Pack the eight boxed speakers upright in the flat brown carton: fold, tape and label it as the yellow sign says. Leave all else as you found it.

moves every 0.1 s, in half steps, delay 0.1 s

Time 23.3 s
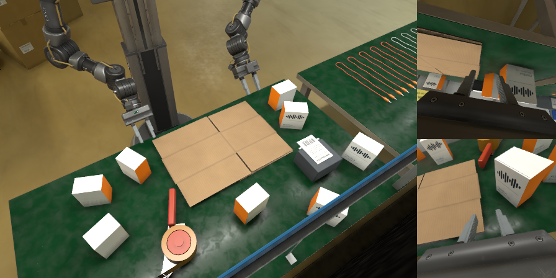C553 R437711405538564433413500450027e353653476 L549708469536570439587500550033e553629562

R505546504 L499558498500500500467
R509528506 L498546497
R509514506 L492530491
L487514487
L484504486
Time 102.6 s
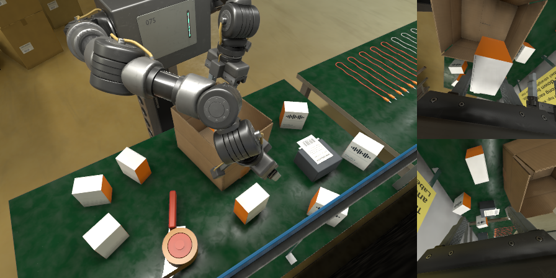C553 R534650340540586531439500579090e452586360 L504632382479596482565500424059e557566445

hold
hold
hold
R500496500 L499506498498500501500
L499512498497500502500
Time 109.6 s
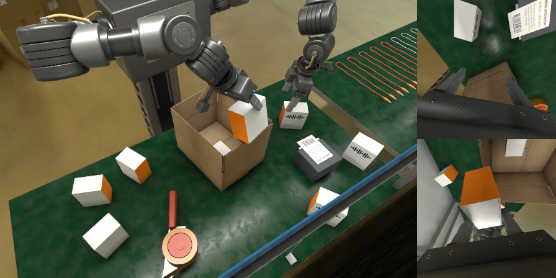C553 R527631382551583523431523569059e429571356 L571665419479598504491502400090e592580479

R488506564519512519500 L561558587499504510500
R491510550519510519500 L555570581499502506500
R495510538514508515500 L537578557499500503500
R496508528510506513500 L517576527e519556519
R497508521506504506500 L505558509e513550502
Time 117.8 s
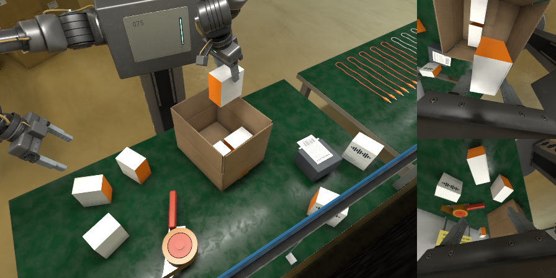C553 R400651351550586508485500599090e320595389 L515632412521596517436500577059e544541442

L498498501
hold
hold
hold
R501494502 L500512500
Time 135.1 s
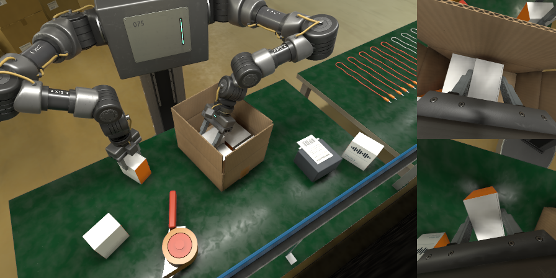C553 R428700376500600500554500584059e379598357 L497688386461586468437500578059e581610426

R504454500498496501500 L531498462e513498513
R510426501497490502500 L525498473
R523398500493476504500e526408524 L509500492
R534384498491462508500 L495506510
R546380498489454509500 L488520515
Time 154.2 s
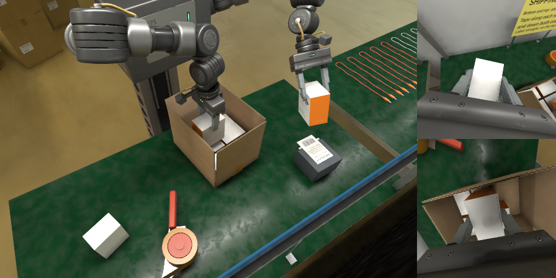C553 R496664393500600499440500580059e447569365 L581641397520569430402515488059e599585498

R466476552
R471480544
R478484533
R488492519
hold
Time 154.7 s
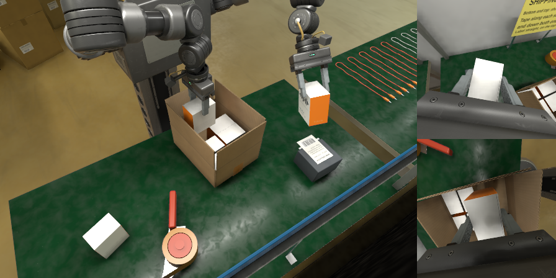C553 R489659404500600499440501580059e445565367 L581641397520569430402515488059e599585498

hold
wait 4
R498498501
hold
R498498501500498500500
hold
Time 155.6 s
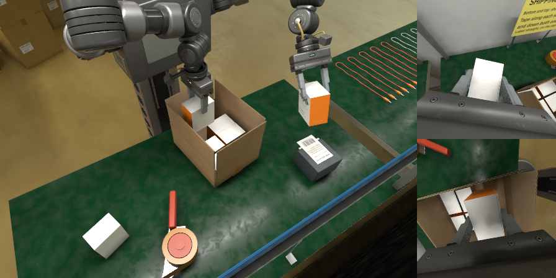C553 R489659404500600500440500580059e445565367 L581641397520569430402515488059e599585498

hold
R493510497
R489522493
R486538492e503522486
R489550493e510530486
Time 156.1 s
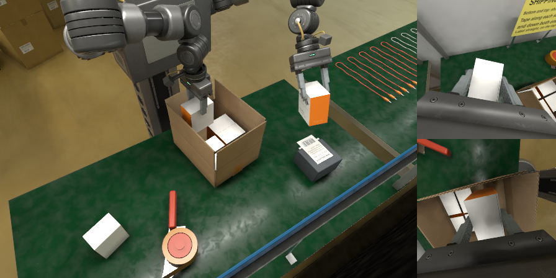C553 R488662403500600500439500579059e446567365 L581641397520569430402515488059e599585498

R494564494e521544485
R500574496e528556485
R506580494e531564486
R506582491e529566487
R509574488e522560486
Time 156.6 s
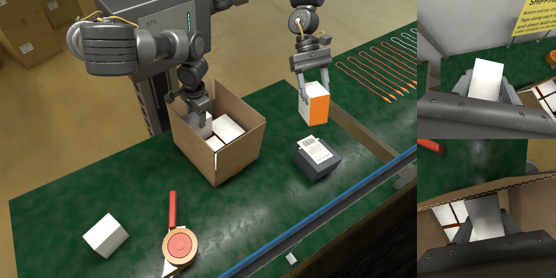C553 R488679402500600500439500579059e452581362 L581641397520569430402515488059e599585498

R511560484e517550489
R515538479e506532491
R517514478
R506504491
R494506509
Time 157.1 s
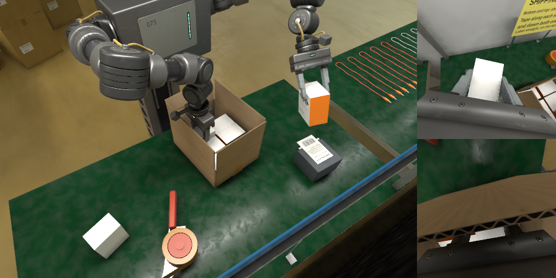C553 R491690397500600500439500579059e454589360 L581641397520569430402515488059e599585498

R488518515
R492526510
R496530505
R499534503500500500508
R498532501
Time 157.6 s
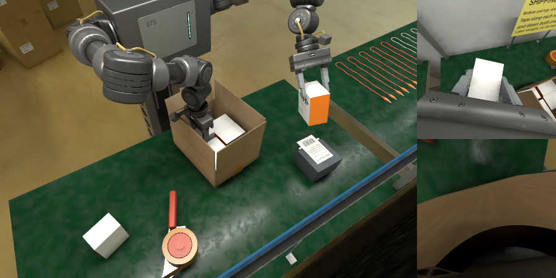C553 R489694399501600498439502579059e456592360 L581641398520568430402515488059e599585498

R500530500505500504500
hold
hold
hold
hold
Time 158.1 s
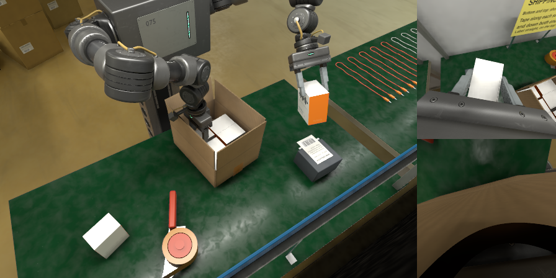C553 R489694400503600496439505579066e457592361 L580641398520568430402516488059e599585498

hold
R502524496
R502512496
R502492496
R502458496
R502426499507500503460
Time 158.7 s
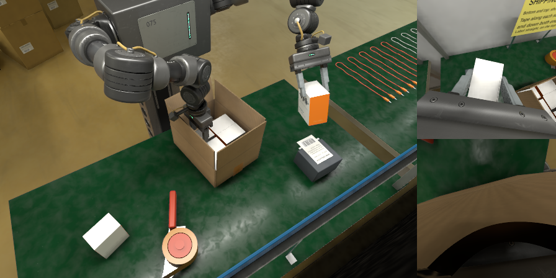C553 R490691399501600498439502580067e455590360 L581642397519569430402515488059e599585499

R499412510507500503460e473428510
R499420522509500506460
R504438537515500512460
R510454550519500516460
R512466558523500519472
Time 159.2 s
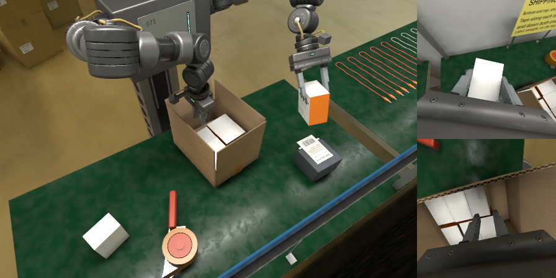C553 R490673406494599508440490579014e452577364 L581641397520569430402515488059e599585498

R510470562523500519500
R508472566523500519500
R502474564521500515500
R488482564516500511500
R472490562509500506500
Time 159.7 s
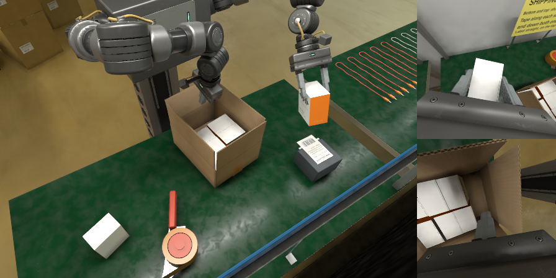C553 R492666421481595526443468575000e457578367 L581641397520569430402515488059e599585498

R461498562
R455504561
R452514560
R455524556e521516511
R461530548
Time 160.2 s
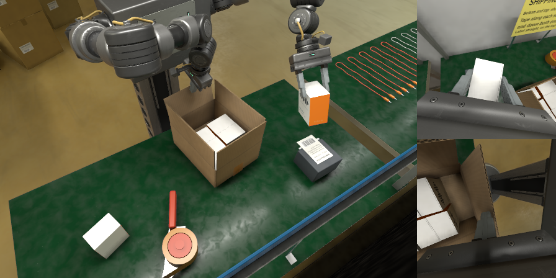C553 R481668436480594527443467575000e461581369 L581641397519569430402515488059e599585498

R468530539
R481520523
hold
R501492497 L497498499499504503500
R507476489 L496500500503510508500
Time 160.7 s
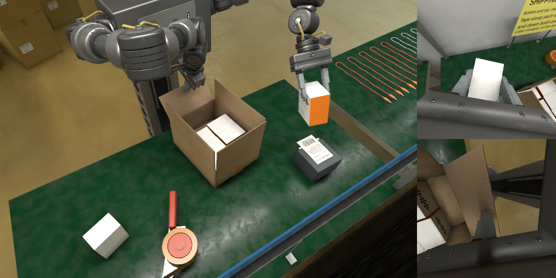C553 R477672441480594527443466575000e464584370 L581641397518569430402515489059e599585499

R517452478 L492500503505522516500
R525432468 L486498504505532523500
R529422463 L484496508506540529500e508520532
R531424462 L482496509510544531500
R523442469 L478492514513548532500
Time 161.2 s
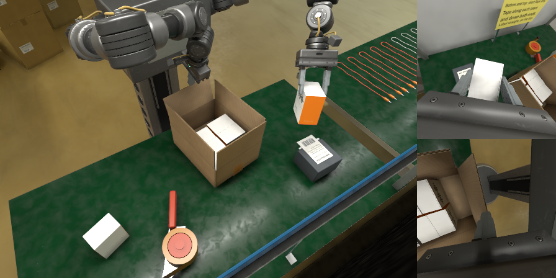C553 R483656434480594527443466575000e456573369 L578641398485573434401494516059e601590505

R514460477 L474488519514548531500
R507474489 L467482527516548530500
R500476493 L457476536519550526500
R490472480500498500500 L441468546520552521500
R480466456500496500500 L424462552518552514500
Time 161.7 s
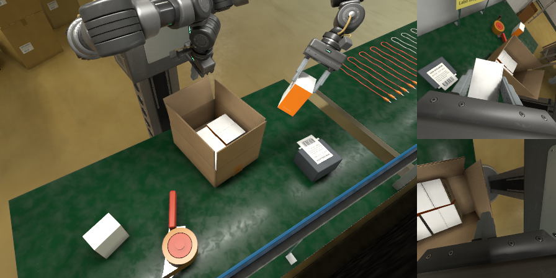C553 R485648429479594527443466575000e451567369 L569637406444573460421467552059e600588499

R464484423499494498500e434478473 L402464551515546502500
R454510399496492498500 L386470544509538492500
R447528384496492498500 L377478536502530485500
R447536384496492498500 L378484526496522479500e481466481
R448540389496492498500 L378492516491516477500e480466475
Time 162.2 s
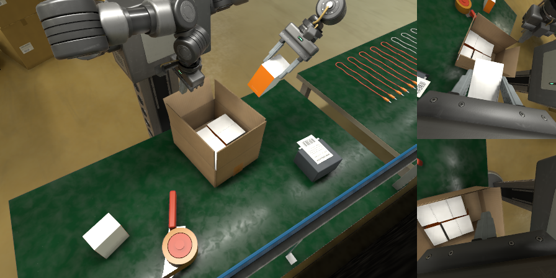C553 R474650405480595524438468572000e433566360 L542630416440579483438468572059e596579493

R446542390494492499540 L378496508485512476500e473462465
R444542391493492497540 L376500501484508477500e472462454
R443544392493492497540 L376502497481506477500e458454439
R439546394492494495540 L374504491480504479500e448450427
R437546395492494495540e432508486 L375504488480502482500e433448419
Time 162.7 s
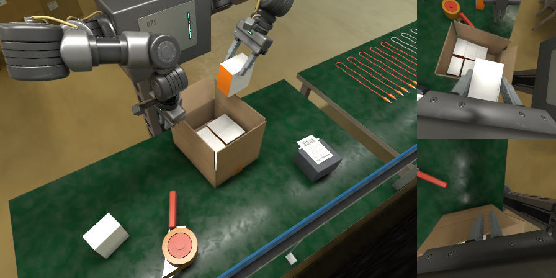C553 R461661379481596519433473569028e416572352 L512630416456586475439492579059e587568481

R433546396491492494540e431506491 L373506489485500488500e423452409
R434544397490492492540e430514489 L376508490e415460409
R433542400490494492533 L385510489e417470415
R434540397490496492500 L401512488e420478427
R434536397490496492500e424542488 L433512490
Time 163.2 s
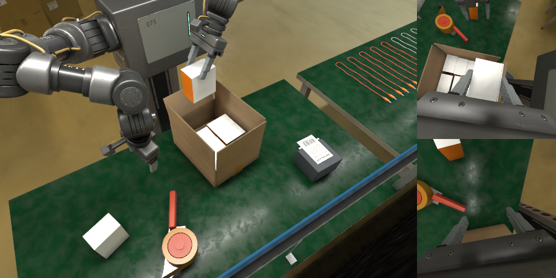C553 R444672353486598512428482567089e398577349 L483633413461587470439500579059e566559459

R434532397490494492500e426542491 L463510497
R435528395490496492500e430536497 L487504501
R437526391489496490500e437528501
R439526390490496487500
R443528392490496487500 L500500500
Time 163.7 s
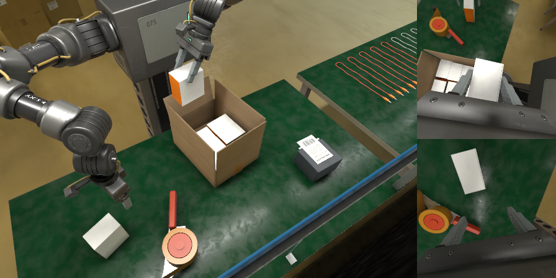C553 R427679327494600505424493564089e381586348 L478634413460587470439500579059e562558456

R449534407491498489500
R462538427493500493500e474544495
R479526459495500496500
R495512484
hold
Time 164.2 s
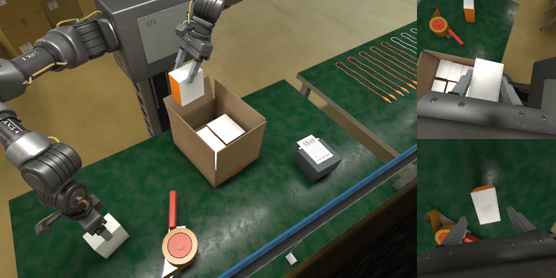C553 R419686312500600501423500564089e375593348 L478634413460587470439500579059e562558455

R503498501
hold
R500504500
R500512500
R500514500
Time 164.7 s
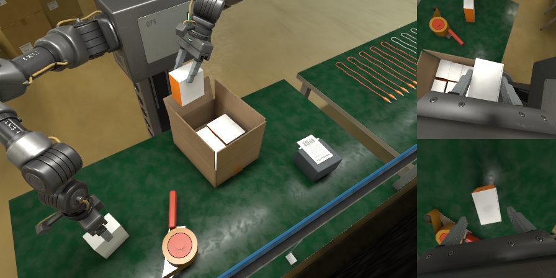C553 R419687312500600500423500564089e375594347 L478634413460587470439500579059e562558455

R500508500
hold
hold
R498512501500500500492 L500516500
R498524501e498520497 L500538500
R497540502e492536495 L499574498
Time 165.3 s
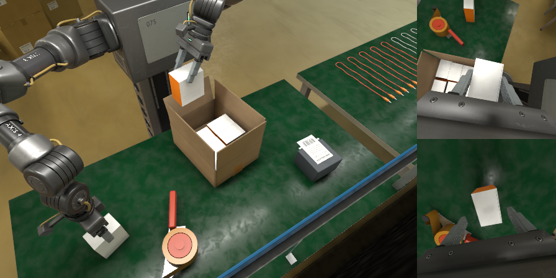C553 R419689312500600500423500564082e375596347 L478636413460587470439500579059e562561454

R497548499 L495600496
R496546500500502500500 L494618494502498499500
R498534501500502500475 L492618495
R499518503 L492610495e483584442
R499506503 L493598493
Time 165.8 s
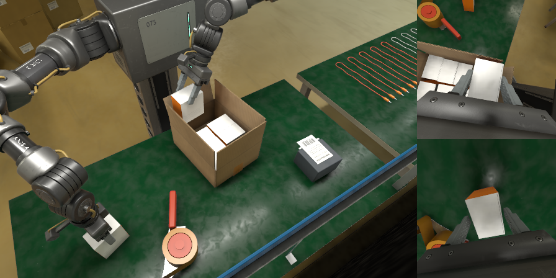C553 R418699312500600500424500565061e375602346 L476662411461587470438500579059e560580438

L496590490
L504586491
R500500500500500500497 L509584492
L513574490
L516548483
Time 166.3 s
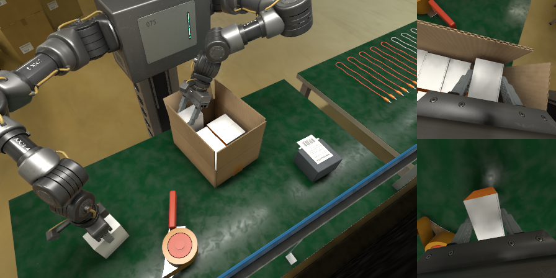C553 R418699312500600500424500565059e375602346 L477685409461587470439500579059e561601432

L518520480
R500496500 L508504490e501498502
R501490502 L496502505
R505478504 L490508514
R508468509 L489514516
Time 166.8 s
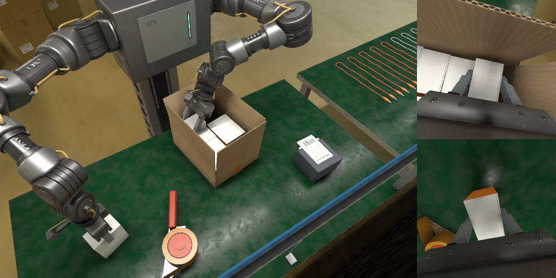C553 R418698312500600500424500565059e375601346 L478690407461587470439500579059e562604432

R512456516 L495520510
R518448522 L499526506
R531450535 L499530503
R545454545502500499500 L499534503502500499504
R552458553507504500500 L499518498
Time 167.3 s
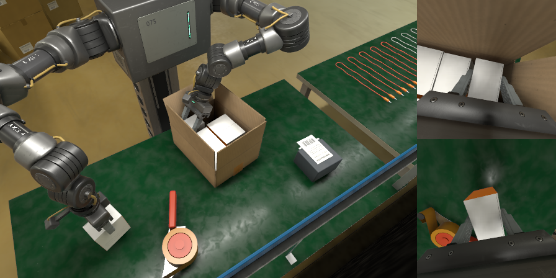C553 R423688318500600500424500565059e375596347 L477695409461587469438500579059e561610431

R555456558512506500500
R554458561516510499500
R556458560521512499500e536476497
R557456554524514497500e538476497
R560454552524516497500e540468501 L502498499
